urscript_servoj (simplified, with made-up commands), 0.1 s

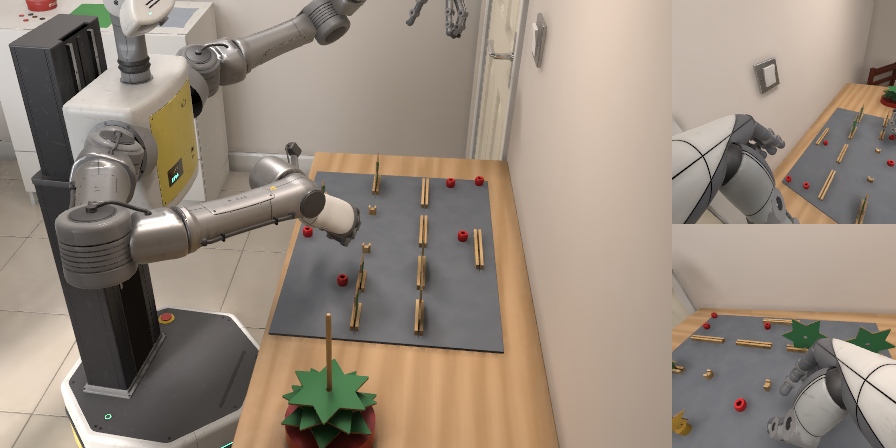R joints 74 87 -70 120 -84 43 -115, 513 -171 99, -17 58 -79, 98 2 -19, 17, tips 15 27 134, 16 74 135, 7 47 80, -11 44 71. L joints 77 66 -18 81 106 -100 19, 639 331 349, -22 -37 -91, -86 52 0, 104, tips 9 10 133, 25 -112 135, 6 -113 135, -11 -113 131. Torso joints 531. Base. Camera 749 -1334 893, -16 82 -55, 98 19 -1
right: servoj([1.2993, 1.5174, -1.2226, 2.0968, -1.4604, 0.7454, -2.0099])
right: rq_move(212)
right: set_thumb([0.015, 0.027, 0.134])
right: set_index([0.016, 0.074, 0.135])
right: set_middle([0.007, 0.047, 0.080])
right: set_ring([-0.011, 0.044, 0.071])
left: servoj([1.3384, 1.1537, -0.3167, 1.4142, 1.8507, -1.7441, 0.3391])
left: rq_move(0)
left: set_thumb([0.009, 0.010, 0.133])
left: set_index([0.025, -0.112, 0.135])
left: set_middle([0.006, -0.113, 0.135])
left: set_ring([-0.011, -0.113, 0.131])
set_torso([0.531])
set_base([0.000, 0.000, 0.0000])

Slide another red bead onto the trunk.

right: servoj([1.3137, 1.3831, -1.2265, 2.1043, -1.6609, 0.7196, -1.9857])
right: set_middle([0.007, 0.047, 0.079])
right: set_ring([-0.011, 0.044, 0.072])
left: servoj([1.3379, 1.1546, -0.3156, 1.4164, 1.8520, -1.7438, 0.3410])
left: set_middle([0.007, -0.113, 0.135])
set_base([0.000, 0.000, 0.0001])
